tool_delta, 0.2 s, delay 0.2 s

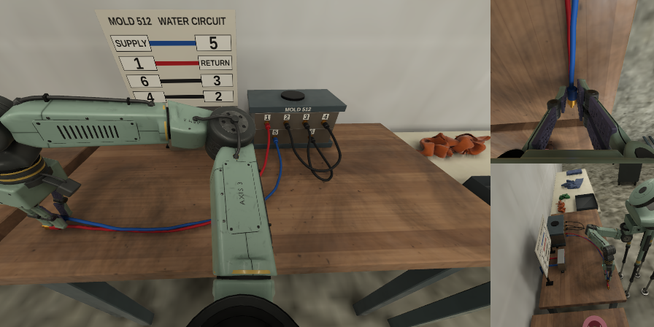R -433 356 234, -24 97 2, -9 0 -100, 16. Base. Head -2 40. Camera 417, 0 64 76, 100 0 0

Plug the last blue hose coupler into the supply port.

R531439477509500535484
